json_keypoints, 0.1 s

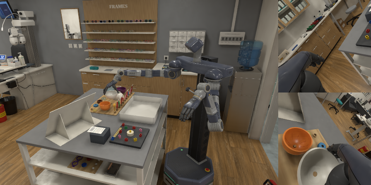R 576 -594 972, 0 0 -100, 96 -29 0, 96, tips 16 -23 118, 22 114 120, 4 111 123, -12 107 121, -28 103 103. L 416 288 1064, 22 3 -98, -96 -17 -22, 96, tips 15 12 123, 21 -106 124, 4 -106 125, -13 -107 122, -28 -104 102. Base. Camera 1243 1047 1688, -48 -79 -38, -85 53 -2
{"right": {"points": [575.9, -593.7, 1092.1, 520.6, -577.1, 972.0, 631.6, -610.9, 972.2], "thumb": [16.1, -22.7, 117.6], "index": [21.8, 114.2, 119.9], "middle": [3.8, 111.2, 123.3], "ring": [-12.3, 107.4, 121.1], "little": [-28.0, 102.9, 103.1]}, "left": {"points": [389.6, 284.4, 1181.0, 359.9, 278.6, 1051.2, 471.4, 297.8, 1076.7], "thumb": [15.0, 12.0, 123.1], "index": [21.1, -105.7, 124.2], "middle": [4.0, -106.2, 125.3], "ring": [-12.5, -106.9, 121.5], "little": [-28.2, -104.4, 102.2]}, "base": [0.0, 0.0, 0.000]}

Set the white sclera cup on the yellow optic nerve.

{"right": {"points": [582.7, -566.5, 1122.9, 526.3, -549.3, 1003.3, 637.3, -583.0, 1002.4], "thumb": [13.4, -12.2, 120.7], "index": [21.0, 96.8, 125.4], "middle": [4.4, 101.1, 125.0], "ring": [-12.2, 105.4, 121.7], "little": [-28.0, 102.9, 103.2]}, "left": {"points": [389.9, 284.4, 1180.8, 360.2, 278.5, 1051.0, 471.7, 297.7, 1076.4]}, "base": [-0.2, -0.1, 0.000]}
